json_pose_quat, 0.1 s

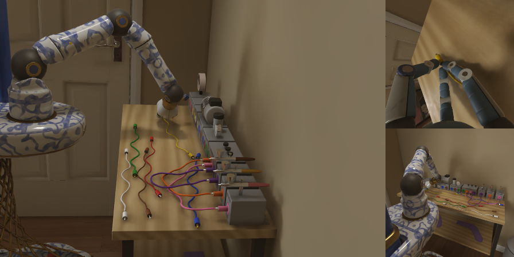R 525 335 16, -9 76 -65, 5 -64 -76, 24, tips 0 -32 146, 7 -12 147, -7 -12 147. Base. Camera 405 -1501 660, 13 93 -35, 99 -11 6
{"arm": {"position": [0.525, 0.335, 0.016], "rotation": [0.420, -0.906, -0.042, 0.028], "gripper": 0.024, "thumb": [0.000, -0.032, 0.146], "index": [0.007, -0.012, 0.147], "middle": [-0.007, -0.012, 0.147]}, "base": [0.000, 0.000, 0.000]}

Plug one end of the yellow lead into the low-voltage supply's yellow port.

{"arm": {"index": [-0.003, -0.012, 0.143], "middle": [0.001, -0.016, 0.142]}}
